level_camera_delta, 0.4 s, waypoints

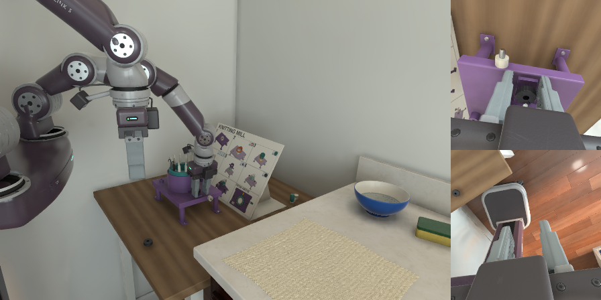R -169 222 547, -1 100 0, 27 1 -96, 36. L -85 490 988, -11 98 14, -82 0 -58, 34. Base. Camera 599, 0 32 95, 100 -1 0

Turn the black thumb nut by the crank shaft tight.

R500500502500500500500 L472501521500500500500 B500500500
